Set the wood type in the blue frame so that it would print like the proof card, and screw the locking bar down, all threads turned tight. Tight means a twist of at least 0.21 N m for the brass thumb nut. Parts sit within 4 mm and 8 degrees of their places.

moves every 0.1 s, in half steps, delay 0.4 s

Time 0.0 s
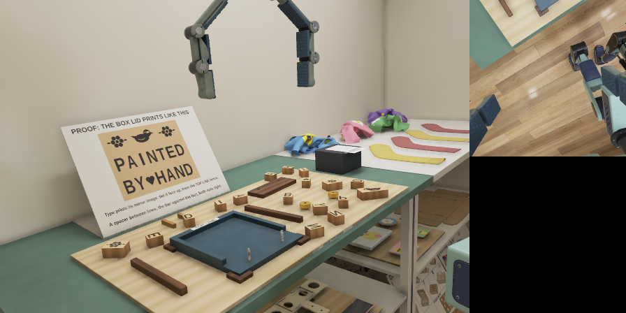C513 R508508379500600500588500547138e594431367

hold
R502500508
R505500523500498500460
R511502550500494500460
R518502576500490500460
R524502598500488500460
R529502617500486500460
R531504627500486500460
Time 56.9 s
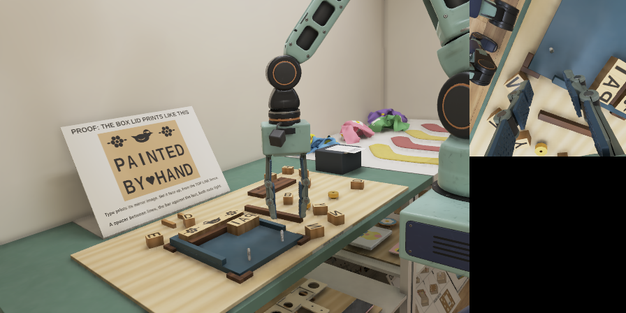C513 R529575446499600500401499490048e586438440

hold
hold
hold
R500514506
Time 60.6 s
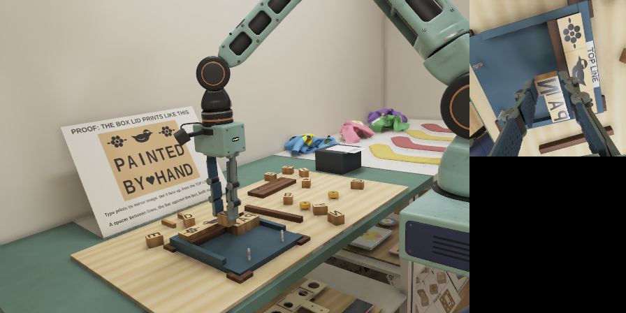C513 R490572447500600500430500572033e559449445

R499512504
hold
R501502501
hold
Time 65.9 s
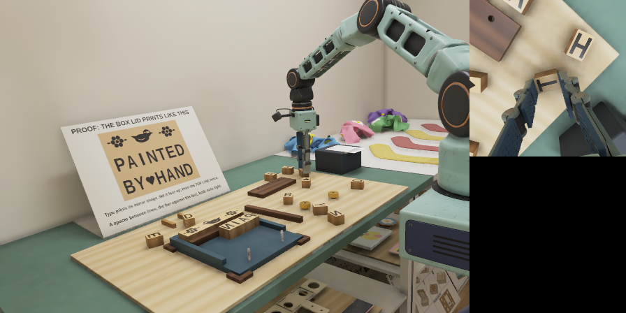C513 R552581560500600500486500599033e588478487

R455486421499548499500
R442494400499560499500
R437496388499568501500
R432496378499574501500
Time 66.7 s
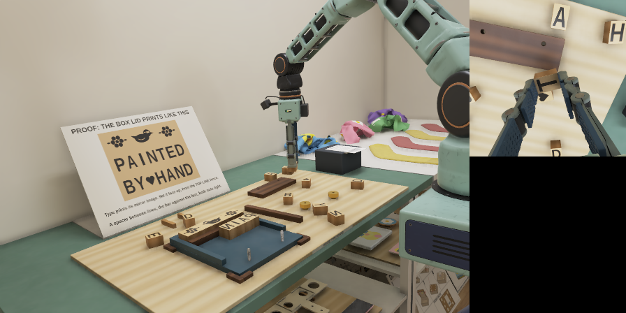C513 R537570533500600501542499591033e578456468

R434500380500572500500e462476436
R434500380499574499500
R432500381497576500500
R434502383499574501500
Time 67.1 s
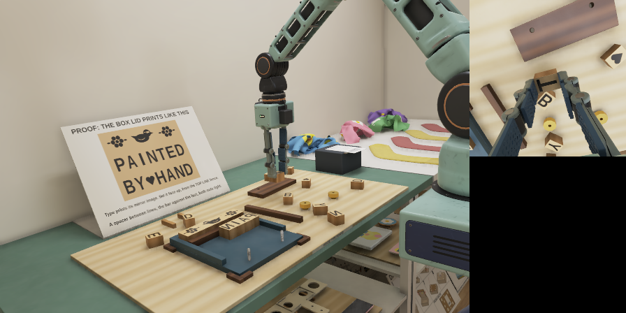C513 R522570507500600500584500554033e570449453

R434502380499574501500
R434502380499574501500
R434502383499572501500
R441504392500566500500
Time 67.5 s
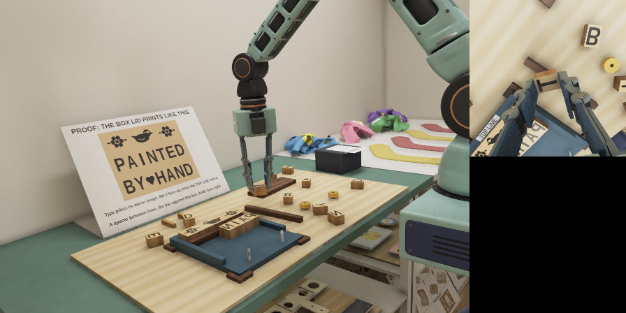C513 R509570484501600500600499509033e563446443

R451506408500556500500
R465506436499540501500
R477504460499526501500
R490500482499512501500
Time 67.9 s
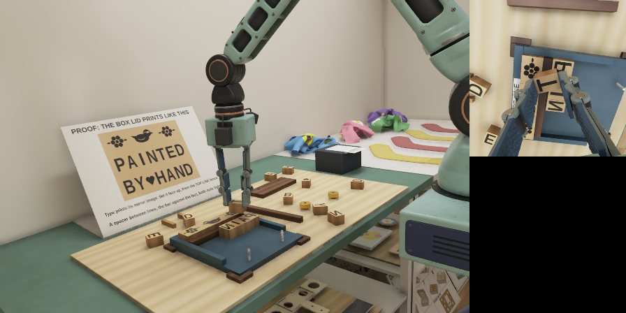C513 R492571456500600500586500450033e553446426

R497500494
hold
R500500500500500500500
hold
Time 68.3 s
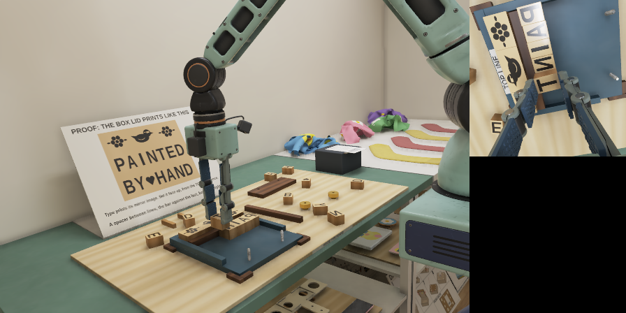C513 R486572443500600500570500429033e550447421

R500502500
R499514501
R499526501
R499528501
R501526501
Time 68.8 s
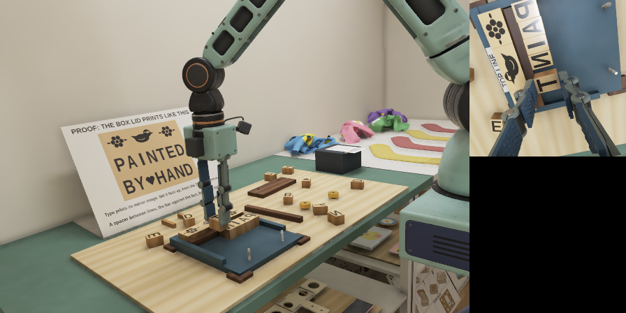C513 R485572443500600500570500428033e550447421

R501520504
R500514506
hold
hold
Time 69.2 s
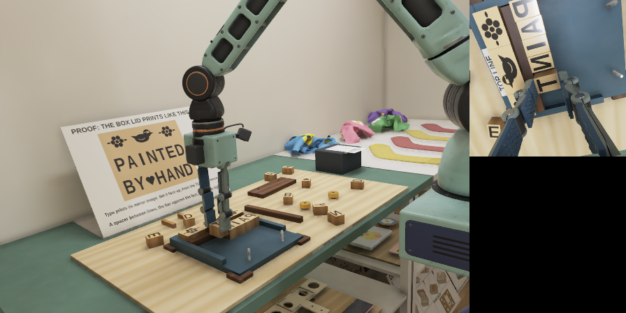C513 R485576443500600500570500428033e548448422

R500500500
hold
R500500500500500500510
R500500500500500500504
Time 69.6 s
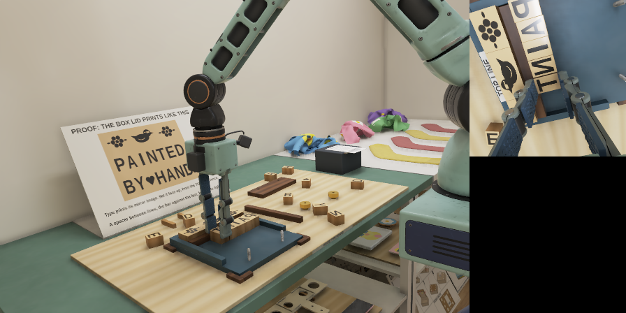C513 R485579444500600500570500428033e546450423

hold
hold
R500498500
R500482500
R500466500
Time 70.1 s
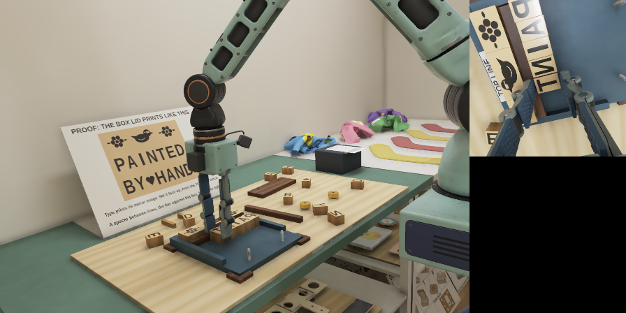C513 R485579444500600500570500428041e546450423

R490468501500492500500
R479482504500478500511
R462492507500460500500
R448496510500446500500
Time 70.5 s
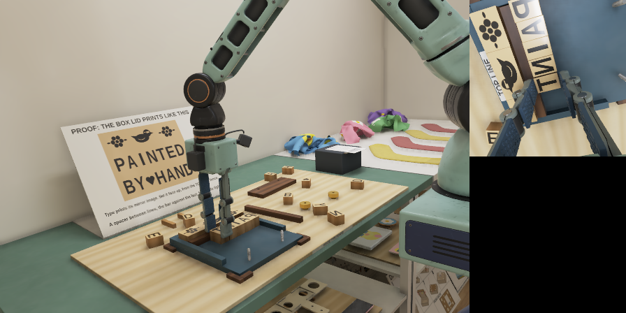C513 R485576444500600500570500428037e548448422

R432500511501432499500
R421502514500422500500
R417506515500418500500e456554541
R419508515500420500500
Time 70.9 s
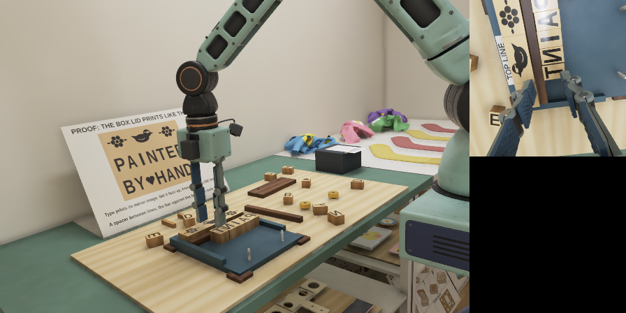C513 R479573445500600500584500445048e545451425

R428508513500426503500
R439508510500438503500
R456508510501456501500
R472508506501472501500
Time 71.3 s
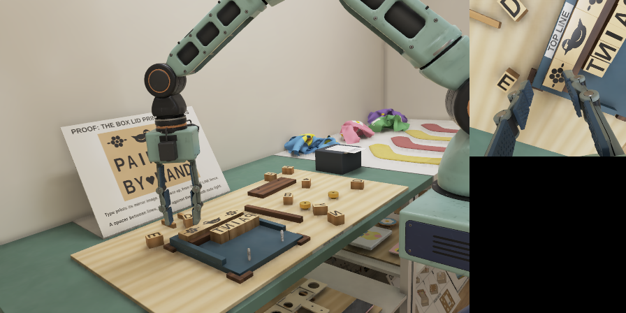C513 R462573448501600500600499501048e535463433

R487504501500486503500
R496500501
R499500501500500500500
hold
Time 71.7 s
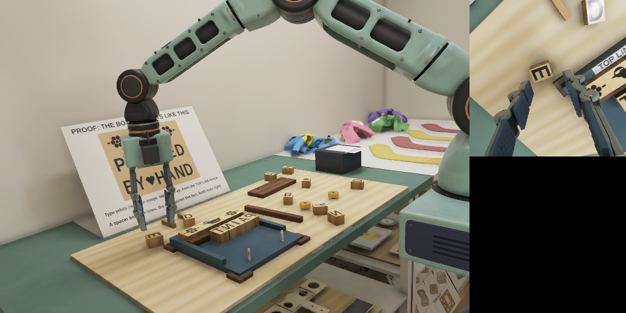C513 R451575451501600500592499539048e530470436

hold
R503516500
R503530500500498500500
R500534500
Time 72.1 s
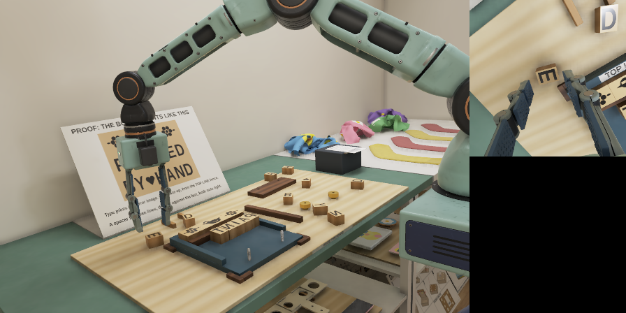C513 R449575451500600500589500545048e529472436

R500526500500500500480
R500514500
hold
hold
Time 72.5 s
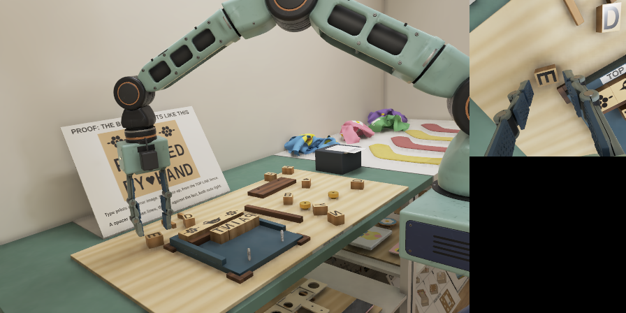C513 R450579451500600500589500545048e528474437

R500500500
hold
R500496500500500500493
R500478500
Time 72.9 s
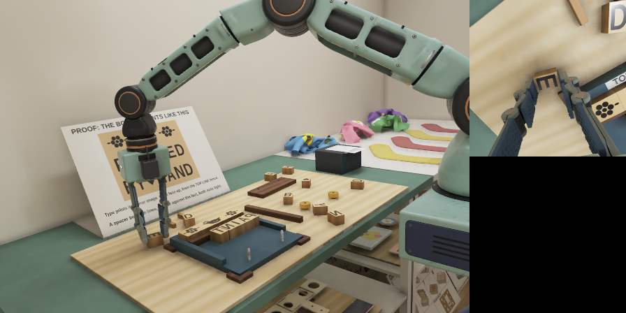C513 R450582451500600500589500545033e527475437

R501458499
R508450497500510500504
R518452493500522500500
R533468487500538500500
R547484482500554500500
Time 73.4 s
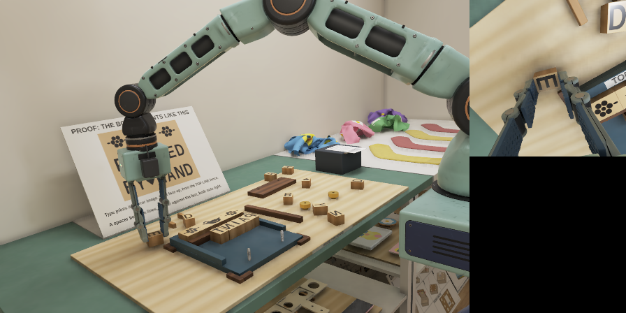C513 R450579451500600500589500545033e529473436

R561494476499568499500
R571496472499578499500
R574500472499582499500
R571502472499582499500
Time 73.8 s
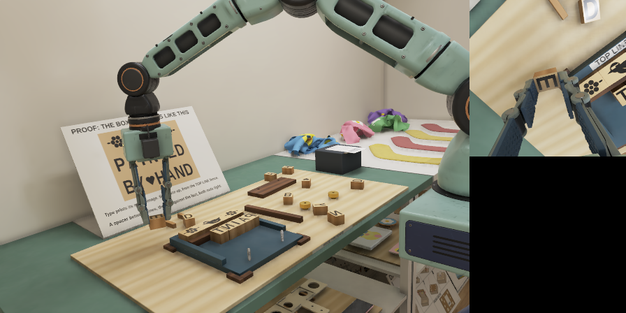C513 R454571449500600500595500530033e533466434

R564504476500574497500
R555506479501564499500
R538506484500546500500
R524504490499530499500
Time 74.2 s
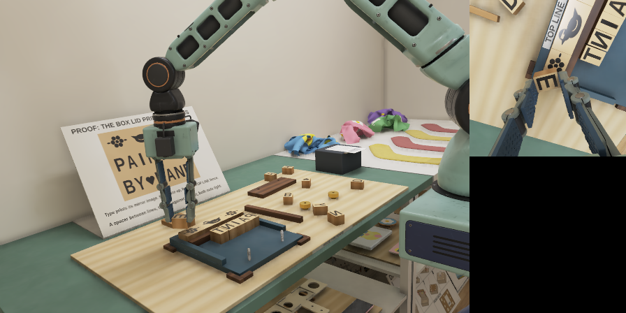C513 R468570444499600500597500474033e541455427

R511504497
hold
R500500500500500500500
hold
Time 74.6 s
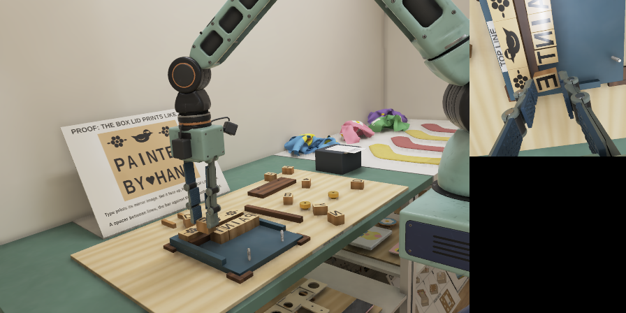C513 R480571439499600500572500431033e548448420

R500502500
R500514500
R497528500
R499530501e486512511
R500526503
